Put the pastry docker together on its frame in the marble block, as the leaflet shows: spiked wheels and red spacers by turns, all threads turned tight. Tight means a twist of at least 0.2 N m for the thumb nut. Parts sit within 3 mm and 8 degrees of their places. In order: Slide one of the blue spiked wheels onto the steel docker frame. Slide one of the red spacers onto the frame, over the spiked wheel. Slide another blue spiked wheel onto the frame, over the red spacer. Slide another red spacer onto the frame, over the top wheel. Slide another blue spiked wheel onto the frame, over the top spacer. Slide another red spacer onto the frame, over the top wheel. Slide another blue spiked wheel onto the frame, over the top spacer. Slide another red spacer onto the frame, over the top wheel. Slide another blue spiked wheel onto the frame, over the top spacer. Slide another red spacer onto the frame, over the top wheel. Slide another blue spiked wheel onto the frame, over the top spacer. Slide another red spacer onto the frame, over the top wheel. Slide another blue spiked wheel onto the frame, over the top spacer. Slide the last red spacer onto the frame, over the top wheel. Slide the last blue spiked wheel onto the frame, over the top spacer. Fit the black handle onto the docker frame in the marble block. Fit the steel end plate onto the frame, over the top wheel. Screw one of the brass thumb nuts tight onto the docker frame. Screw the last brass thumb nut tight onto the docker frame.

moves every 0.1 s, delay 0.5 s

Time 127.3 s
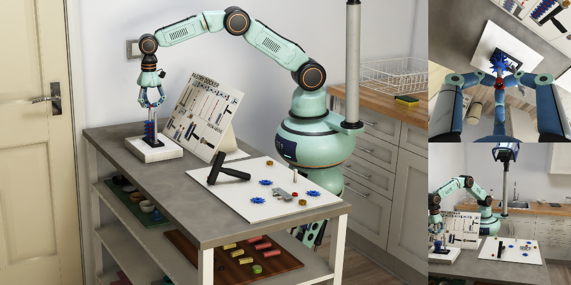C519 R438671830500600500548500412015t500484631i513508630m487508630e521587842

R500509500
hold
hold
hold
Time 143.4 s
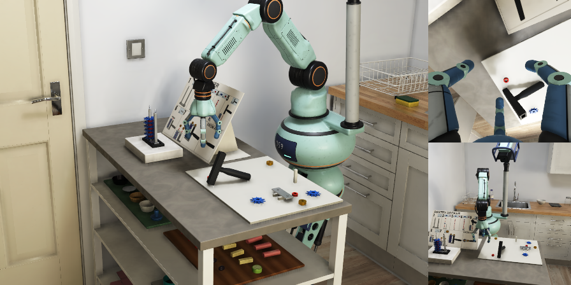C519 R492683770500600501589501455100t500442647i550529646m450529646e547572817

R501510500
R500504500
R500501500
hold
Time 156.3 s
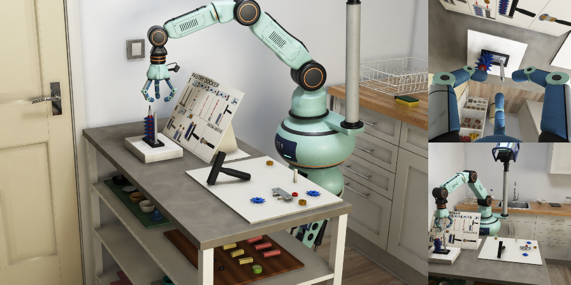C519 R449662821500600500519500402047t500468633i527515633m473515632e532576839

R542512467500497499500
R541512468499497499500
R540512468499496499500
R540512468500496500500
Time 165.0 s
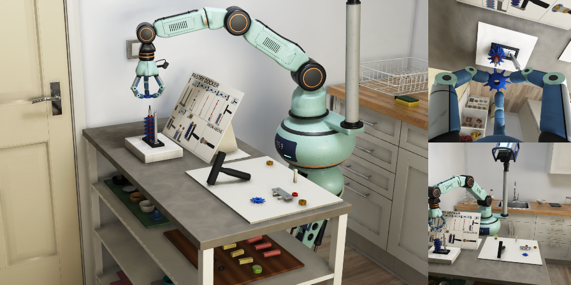C519 R437659826500600500519500402040t500471632i524514632m476513632e522587841

hold
R503508502
R505516504
R505523504
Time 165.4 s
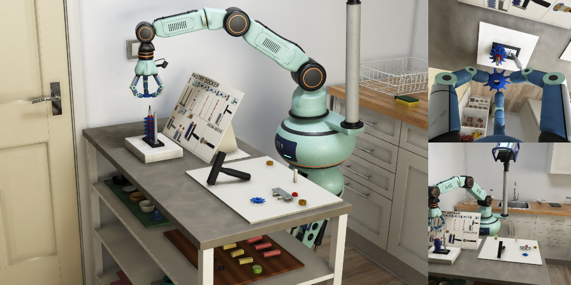C519 R436658827500600500518500402040t500471632i524514632m476513632e521588841

R505526503
R503522502
R501515501
R500513500
R500514500
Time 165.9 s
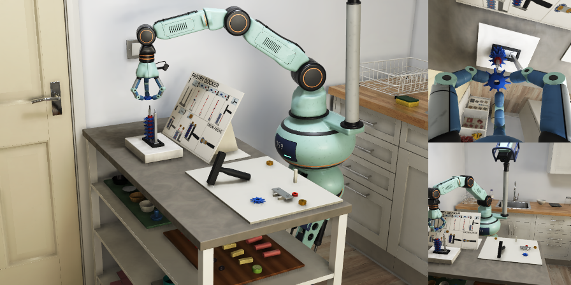C519 R437662828500600500518500402040t500471632i524514632m476513632e522587841

R500514500
R500513500
R500507500
hold
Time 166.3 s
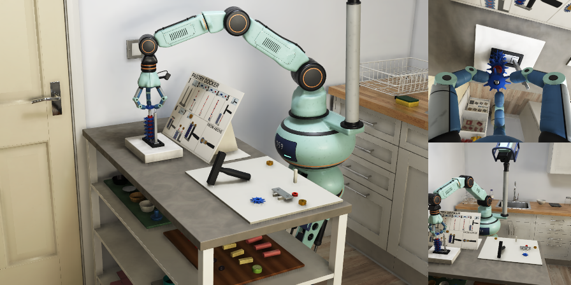C519 R438671829500600500518500402040t500471632i524514632m476513632e521588842

R500500500
hold
Rt500507497m509496496
Rt500500504i498499503m502499503
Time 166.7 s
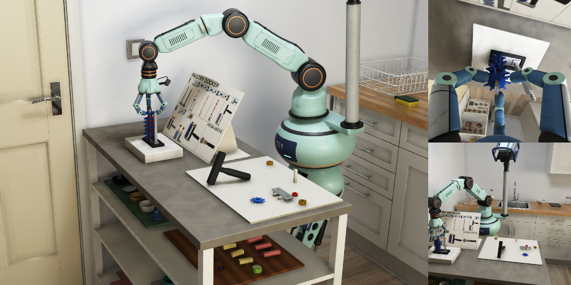C519 R438677829500600500518500402040t500471632i524514632m476513632e520589841

Rt500485512i513508511m487508511
Rt500474513i525515514m475515514
Rt500471509i526515510m475515510
Rt500482503i517510504m484510504
Rt500492501i507504501
Rt500499500
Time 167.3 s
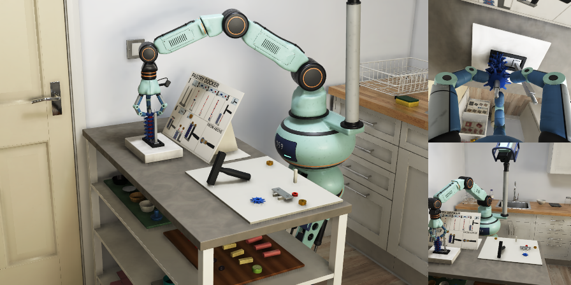C519 R438678829500600500518500402040t500471633i524514633m476514633e520590841

hold
hold
hold
hold
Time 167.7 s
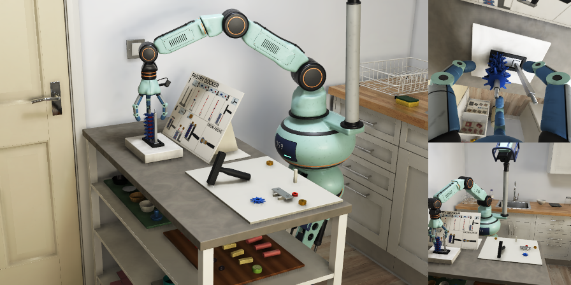C519 R438678829500600500518500402096t500443647i548528646m452528646e520590841

R500498500
R501490500
R502481499
R505475495
R510474491
R517480486500499500500
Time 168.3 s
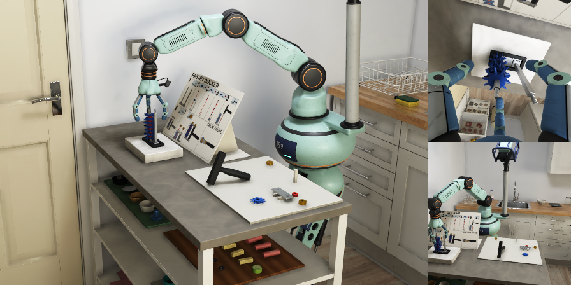C519 R438678829500600500518500402101t500442647i551530647m450529646e520590841

R523487481500498500500
R529494476500497500500
R533501473500494500500
R537506469500491499500
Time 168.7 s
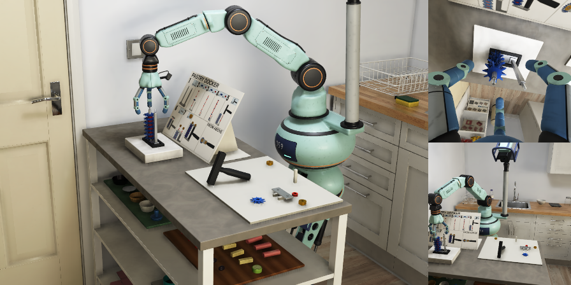C519 R440669827500600500518500402101t500442647i551530647m450529646e522586841

R541508466500490499500
R542509466500489500500
R542509466500488500500
R542509466500488499500
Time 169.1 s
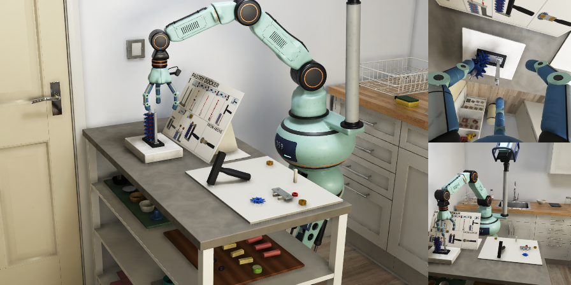C519 R451665818499600500522500402101t500442647i551530647m450529646e531577838

R542509466500488499500
R541509466500489499500
R541509466499489499500
R541510466499488499500
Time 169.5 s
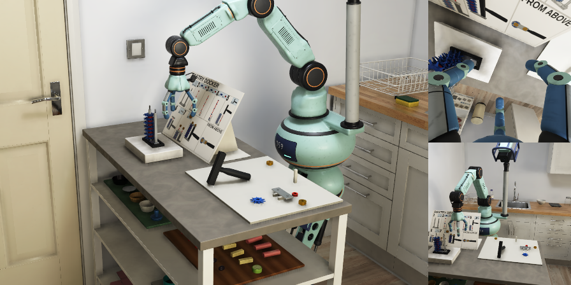C519 R469668804499600500537500407101t500442647i551530647m450529646e541569833

R541510466500488500500
R542510466500489500500
R542509466499489499500
R541509466499488499500
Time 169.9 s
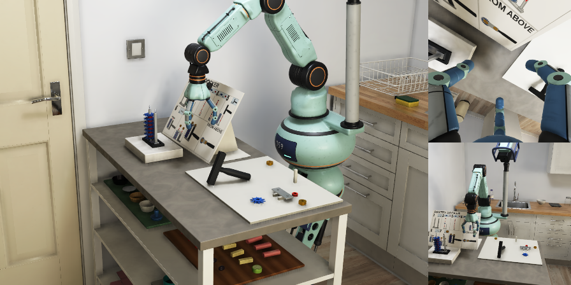C519 R488673789500600501553501415101t500442647i551530647m450529646e550565828

R540510466500488499500
R541510466500489499500
R542510466499489500500
R542509466499488500500
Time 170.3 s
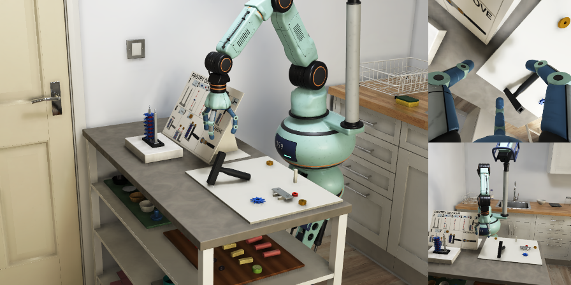C519 R507677774499600501567501426101t500442647i551530647m450529646e557563823

R541509466499488499500
R541510465500489499500
R541510465500489499500
R541510466499488500500
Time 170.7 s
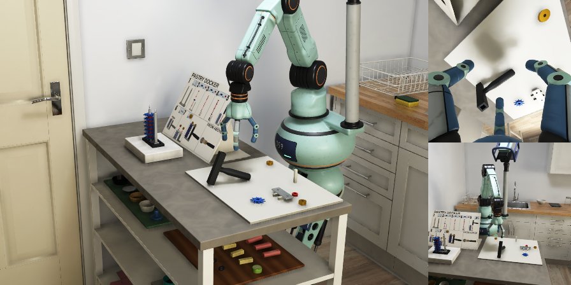C519 R525681760500600501579501439101t500442647i551530647m450529646e563564816

R542510466499488500500
R541509467499489499500
R542510466499489499500
R541511466500491500500
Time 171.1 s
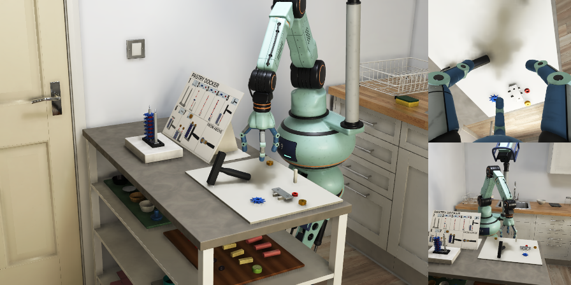C519 R544686745500600501589501454101t500442647i551530647m450529646e568567807

R540512467500493500500
R537515470499496499500
R531517475499498499500
R519516484
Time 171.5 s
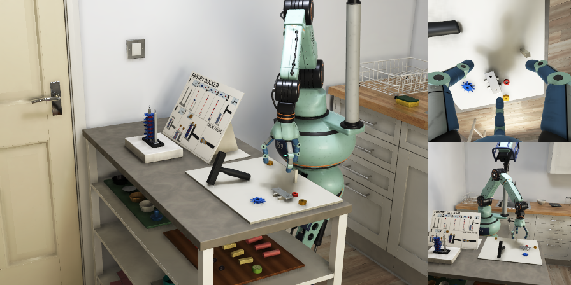C519 R563690730500600500596500471101t500442647i551530647m450529646e575572797

R509514492
R503509497
R501504499
hold
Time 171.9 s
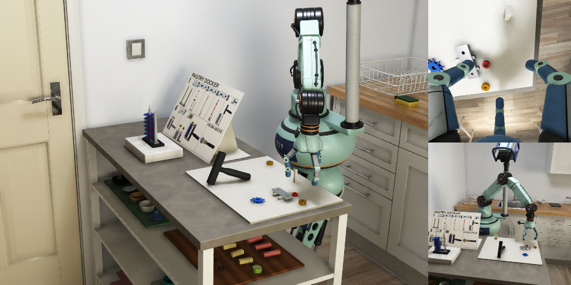C519 R580696716500600501598500480101t500442647i551530647m450529646e583580786

hold
hold
R499508499
R499516499
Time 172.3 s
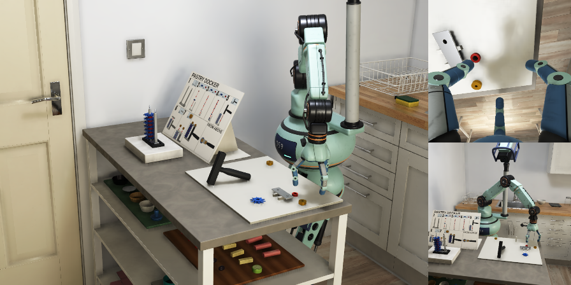C519 R584701713500600500598500480101t500442647i551530647m450529646e586585782

R499518499
R500515500
R504509504
R508503507
R509503508
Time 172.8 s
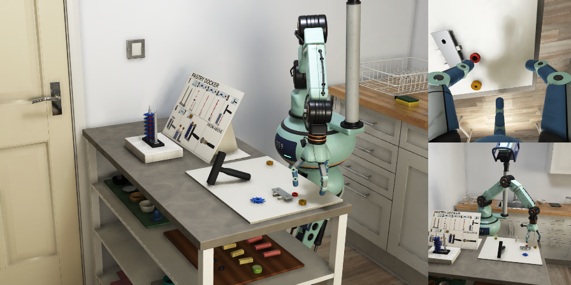C519 R584702713500600500598500480101t500442647i551530647m450529646e586586781

R509503507
R506502505
Rt500504500
hold
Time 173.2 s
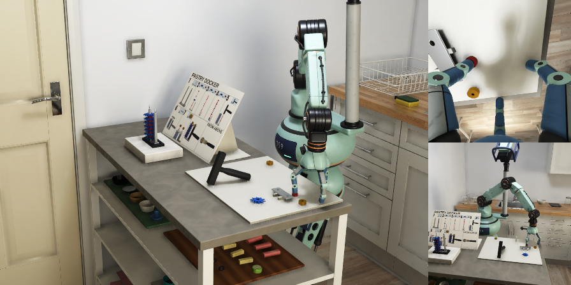C519 R584708713499600500598501480101t500441646i551530647m450529646e586589779

Rt500504500
hold
Rt500503501
Rt500508501i496497500m506496501
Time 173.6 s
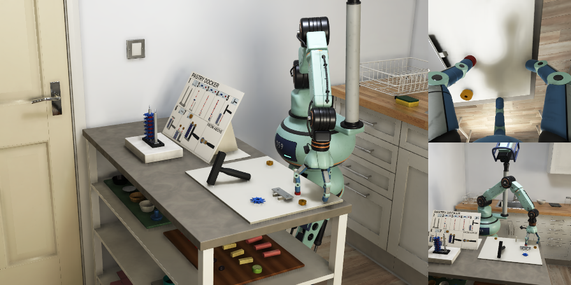C519 R587708716499600500598501480102t500439646i551530647m450529646e588587780

R497498501500501499500t500513501i490494500m511493501
R493494502500503499500t500512500m511494500
R488492503500510499500t500507500i490494499m510494497
R485493503500517499500t500505498i490494493m510494490
R483496504500521499500t500510492i490494490m511493487
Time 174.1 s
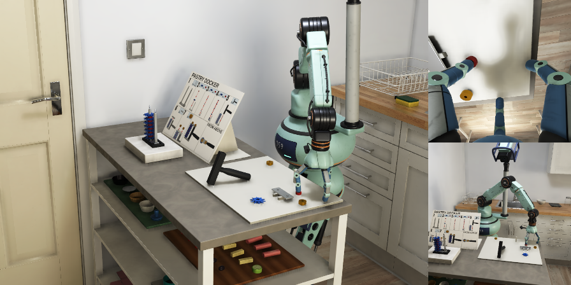C519 R587708716499600500598501480101t500441646i551530647m450529646e588587780

R483498504500521500500t500512489i489494487m510494489
R483501504500517500500t500512488i490494491m510495494
R485503503500512500500t500510492i490494495m509495497
R489506502i492495498m505497499
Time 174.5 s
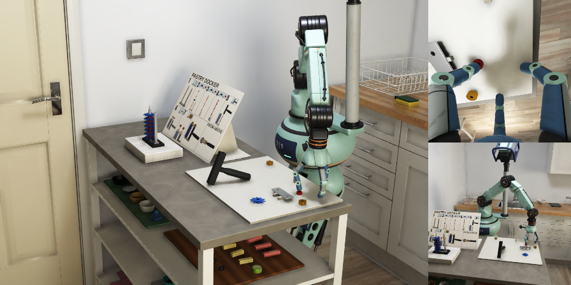C519 R584706717499600500596501473077t500453647i541524647m461523646e586586781

R493508502t500504499i495497500m504498500
R497506501t500503500
Rt500500501m501500500
Rt500501499i496498498m504497498
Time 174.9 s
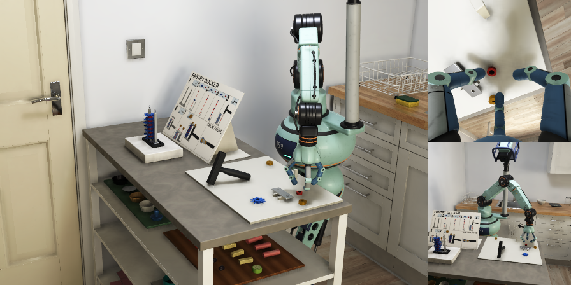C519 R577705718500600500584500446048t500466636i528516634m474515633e582585783

R500500500t500504500i499500500m500499500
Rt500503499i497498499m503498499
Rt500505498i496497497m504498497
Rt500501500i501501500m499501500
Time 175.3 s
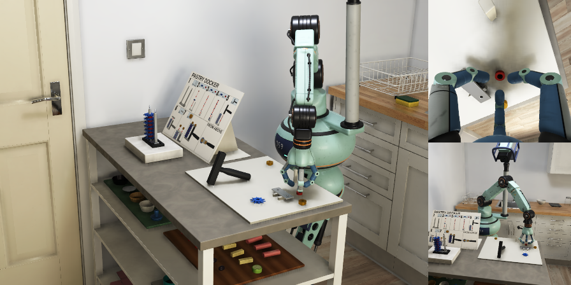C519 R573708719500600500582500442033t500473633i520512633m480512633e580586782

Ri503502501
R500501500
R500506501m498501501
R501512501
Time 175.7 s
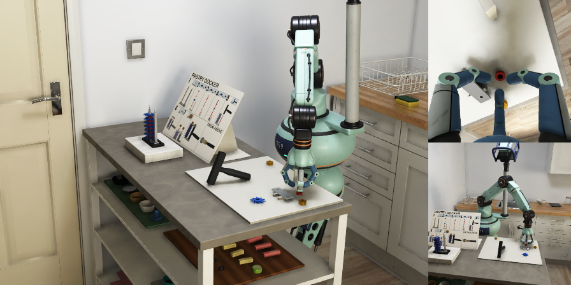C519 R573708719500600500582500442028t500476633i518511632m481510632e580586782

R501513500500501500500
R501511500
R500506501
hold
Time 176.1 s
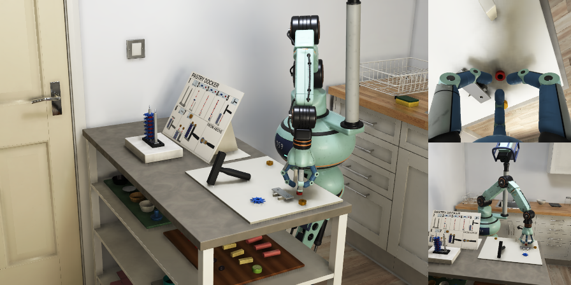C519 R573708719500600500582500442028t500477632i519511632m481511632e580586782

hold
hold
Rt500511500i490494500m509495500
Rt500503499i497498499m503498499
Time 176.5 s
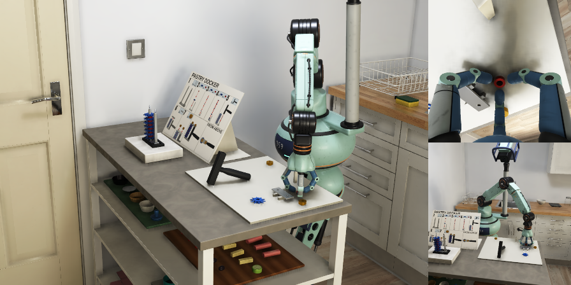C519 R574713719500600500581500442030t500477632i520512632m480511632e580589780

Rt500505498i494496497m506496497
Rt500506496i492495494m509495494
R499495500
R496486503m507496497
R490480508i494497497
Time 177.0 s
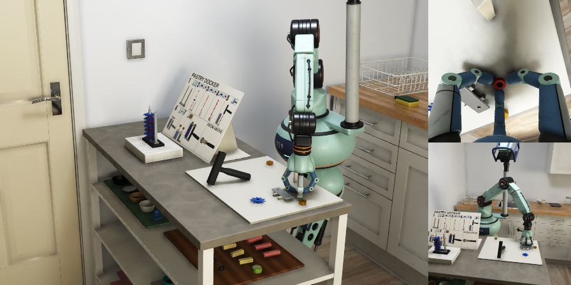C519 R574713719500600500581500442021t500482632i516509633m484510632e580589780

R482477515
R473478523500501500500m507496496
R466480529500502500500
R462484532501503500500
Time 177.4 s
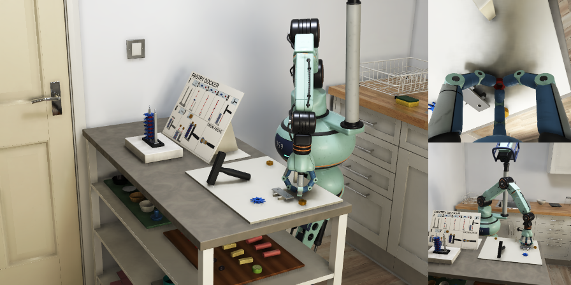C519 R573712719500600500581500442015t500485631i513507630m487508631e580589780

R460486533501504500500
R460487533501504500500
R460487534501504500500
R460487534500505501500
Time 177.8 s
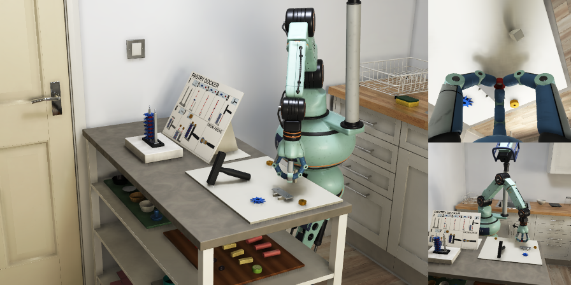C519 R564702727500600499581499441015t500485631i513507631m487508631e576580788

R460487534500505501500
R459487534501505500500
R460487533501504500500
R460487533501504501500
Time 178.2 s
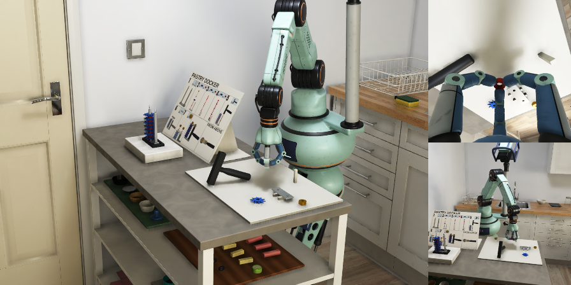C519 R546696742501600500577499436015t500485631i513507631m487508631e568573798

R459487534501505501500
R460487533501505500500
R460487533500505500500
R460487534500505501500
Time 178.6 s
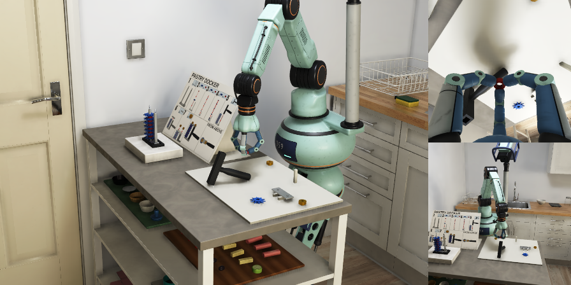C519 R527690757501600499572499431015t500485631i513507631m487508631e562568809

R459487534501504501500
R459487534501504500500
R459488534501505500500
R460488534501505501500
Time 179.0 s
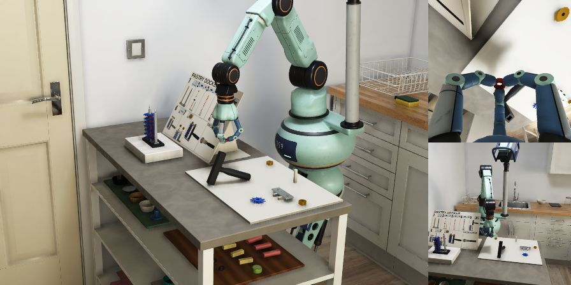C519 R509684771501600500567499426015t500485631i513507631m487508631e556566818

R460487533500504501500
R460487533500504500500
R460487534501505500500
R460488534501505501500
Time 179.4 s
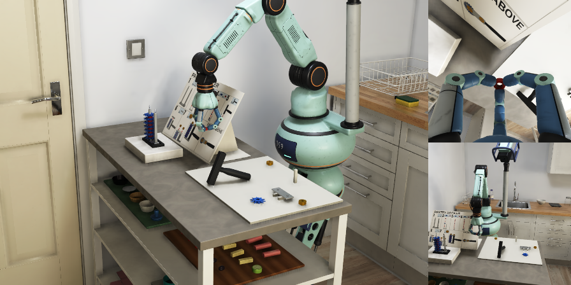C519 R491678786501600500562499421015t500485631i513507631m487508631e551566825

R459488534500505501500t500504498i493498496m507496495
R459487533500504501500
R459487534501504500500
R461489533501503500500
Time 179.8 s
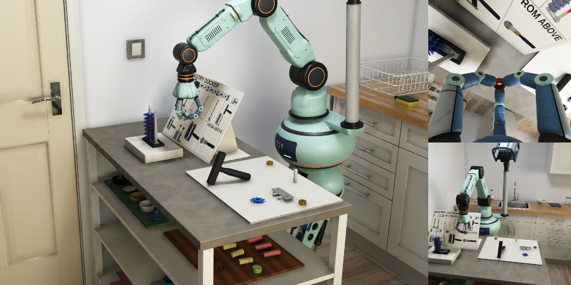C519 R473672801501600500556499417015t500485631i513507631m487508631e544568831

R463491531500502501500
R469493526
R479498518
R489501509
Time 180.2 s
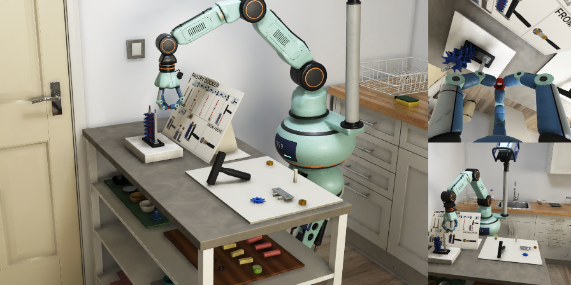C519 R455666816500600500550500414015t500485631i513508631m487508631e535574836

R495501503
hold
R500500500
hold
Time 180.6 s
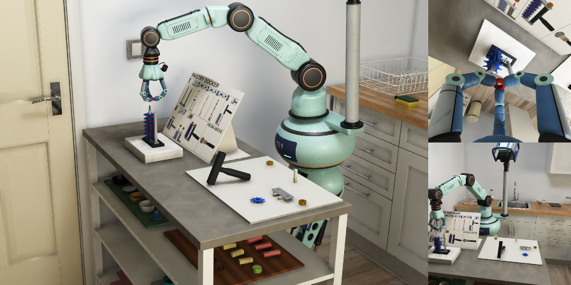C519 R440663828500600500548500412015t500485631i513508631m487508631e524583841

hold
R500500500
hold
hold
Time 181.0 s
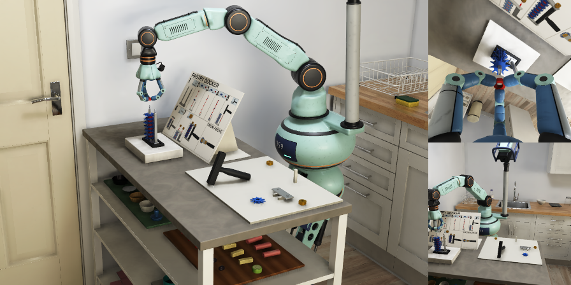C519 R438663829500600500548500412015t500485631i513508631m487508631e522586842

R501508501
R502516502
R502519502
R501518501
R500516500
R500513499
R500511500
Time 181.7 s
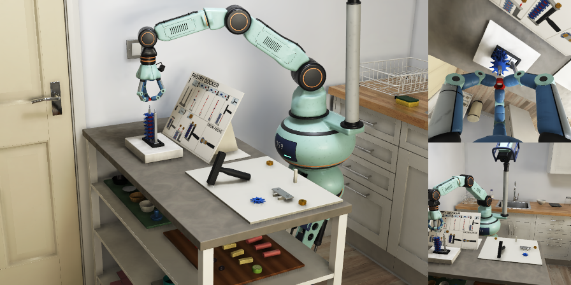C519 R438664830500600500548500412015t500485631i513508631m487508631e522586842

R500511500
hold
R500502500
hold
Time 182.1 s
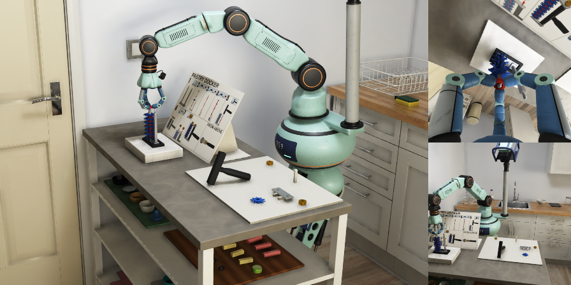C519 R438672830500600500548500412015t500485631i513508631m487508631e521588842

hold
Rt500503499i495497498m506497496
Rt500501500i498499500m502499499
Rt500499500i501501500m499500500
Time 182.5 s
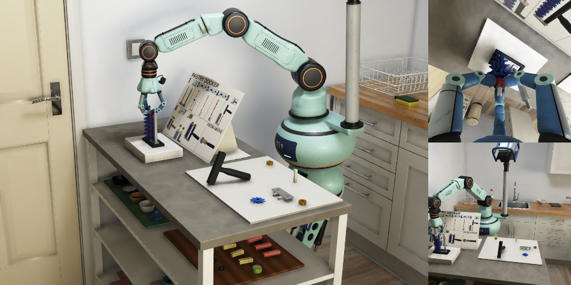C519 R438677830500600500548500412015t500485631i513508631m487508631e520589842

Rt500497499i503502499m497502500
Rt500495500i504503499m496502500
Rt500484501i514508500m487508500
Rt500486502i512507501m488507501
Ri509505502
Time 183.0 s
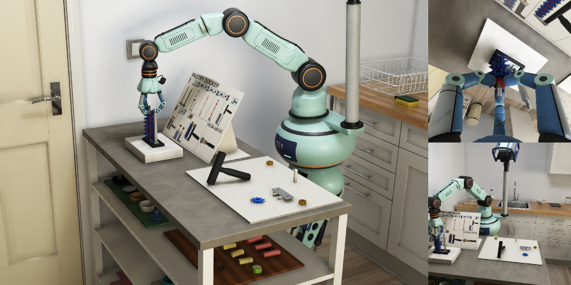C519 R438677830500600500548500412015t500484632i514508632m486508631e520589842

Rm496502501
hold
R500498500t500500499
R500489500
